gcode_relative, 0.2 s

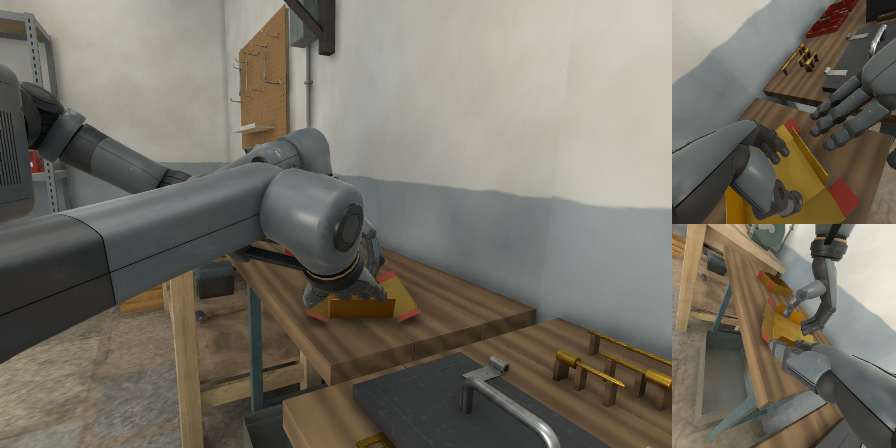R 575 -171 31, 3 5 -100, 55 84 6, 47, tips 72 87 86, 33 144 96, 6 157 97, -22 148 93. L 632 -11 70, -16 -1 -99, -96 25 15, 49, tips 17 -15 124, 27 -80 125, 6 -80 124, -16 -81 121. Base. Camera 461 -600 272, 25 95 -18, 97 -25 1

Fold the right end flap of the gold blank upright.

T1 G91 G1 X15.2 Y-11.8 Z-4.9 A0.2 B-0.3 C2.9 S47.1
T2 G91 G1 X-0.9 Y-1.9 Z-1.0 A0.3 B2.1 C-1.3 S51.2
